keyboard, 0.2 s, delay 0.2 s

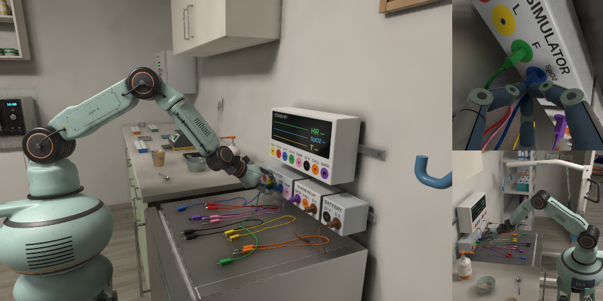R 173 401 1019, 78 54 31, 58 -42 -70, 6, tips 0 -10 145, 8 4 144, -12 6 146. Base. Camera 483, 0 24 97, 100 0 0

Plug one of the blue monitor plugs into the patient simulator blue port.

> d2 f1 w2 x6 thumb 0 2 -1 index -2 -1 -2 middle 3 -1 -1
